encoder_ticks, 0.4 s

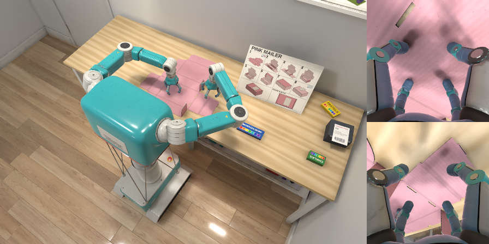R joints 69 51 -53 98 86 -92 -126, 489 -192 80, -1 15 -99, -100 -7 0, 75, tips 0 -45 123, 44 0 124, 0 44 123, -44 0 123. L joints 80 30 -74 97 -100 87 86, 429 51 15, 0 0 -100, 100 7 -1, 75, tips 0 44 123, 45 0 123, 0 -45 123, -45 0 123. Torso joints 323. Base. Camera -380 -684 1322, 41 34 -84, 58 -82 -5
2837,2628,1446,3164,3027,998,618,75,0,-45,123,44,0,124,0,44,123,-44,0,123,2959,2392,1210,3152,910,3039,3027,75,0,44,123,45,0,123,0,-45,123,-45,0,123,323,0,0,2048

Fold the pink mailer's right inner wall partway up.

2745,2718,1439,3296,3009,1055,640,76,0,-44,123,44,0,123,0,45,123,-45,0,123,2951,2388,1199,3148,896,3030,3028,76,0,45,124,41,0,124,0,-45,124,-43,0,124,322,0,0,2048
